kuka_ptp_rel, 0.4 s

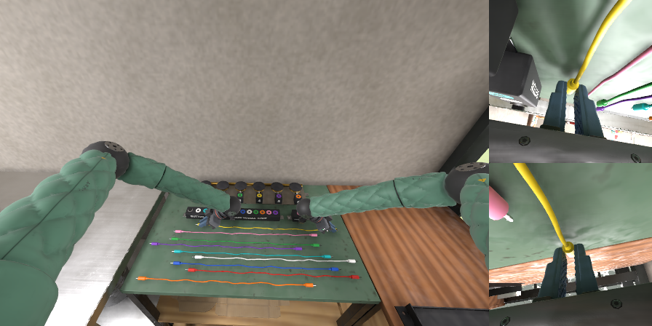R joints 82 40 -127 95 57 -93 -21, 721 -410 25, 0 -74 -67, 100 0 0, 11. L joints 84 23 -129 91 68 -95 -13, 730 235 26, 1 75 -67, -100 1 0, 11. Torso joints 883. Base. Camera 157 1 813, 81 3 -58, 3 -100 0

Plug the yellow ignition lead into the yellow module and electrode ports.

R: PTP_REL {A1 2.55, A2 3.20, A3 1.20, A4 11.26, A5 1.30, A6 -3.67, A7 5.60}
R: GRIP(0.0)
L: PTP_REL {A1 2.82, A2 2.89, A3 1.53, A4 10.74, A5 1.78, A6 -2.42, A7 8.68}
L: GRIP(0.0)
